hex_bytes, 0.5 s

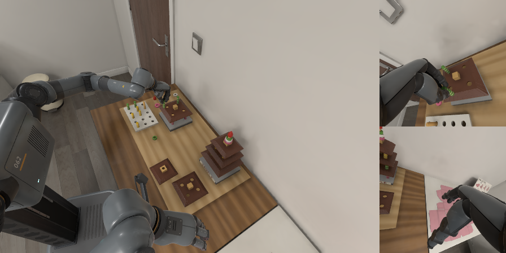R 6 570 104, 1 100 -1, 100 -1 -6, 96, tips 17 -13 122, 29 106 123, 6 107 125, -18 107 121. L -102 690 747, 0 100 1, -64 1 -76, 6, tips 16 -33 124, 24 -55 125, 6 -55 124, -13 -41 62. Base. Camera 1664, 4 77 64, 100 -5 0

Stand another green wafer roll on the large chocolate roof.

800800800800800800000800800800800800800800800800800800800A9558C6E57F881987CFFF8008008008008008008008008007FE8007E5800800800
